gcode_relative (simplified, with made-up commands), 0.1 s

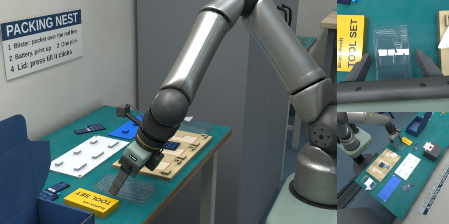R 451 254 30, 50 3 -87, 5 -100 0, 80. Camera -36 1035 527, 41 -85 -34, -90 -44 1

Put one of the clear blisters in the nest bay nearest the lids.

G91 G1 X0.0 Y0.0 Z0.0 A0.0 B0.0 C0.0 S63.0
